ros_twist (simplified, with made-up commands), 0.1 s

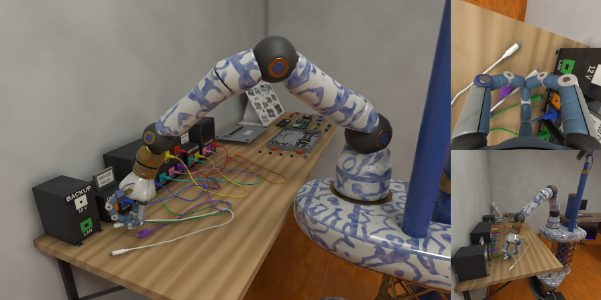R 595 367 57, 35 28 -90, 91 -34 24, 4, tips 0 -10 133, 8 4 130, -10 6 133. Base. Camera 42 841 494, 43 -83 -34, -89 -45 -4

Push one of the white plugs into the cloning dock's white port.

twist: {linear: {x: 0.009, y: -0.051, z: 0.129}, angular: {x: 0.18, y: -0.49, z: -0.34}}
gripper: {position: 0.002}
thumb: {thumb_x: 0.000, thumb_y: 0.000, thumb_z: 0.000}
index: {index_x: 0.000, index_y: 0.000, index_z: 0.000}
middle: {middle_x: 0.000, middle_y: 0.000, middle_z: 0.000}
cmd_vel: {linear: {x: 0.000, y: 0.000}, angular: {z: 0.00}}
